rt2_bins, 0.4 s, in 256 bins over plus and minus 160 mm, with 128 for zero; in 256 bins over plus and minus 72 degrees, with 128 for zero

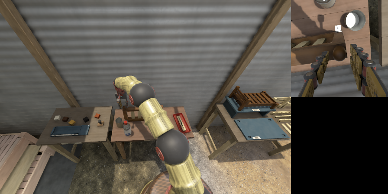R 750 274 246, 0 0 -100, 22 98 1, 43. Camera 61 184 1081, 67 -11 -73, -15 -99 0

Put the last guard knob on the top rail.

0 107 106 156 128 128 140 165
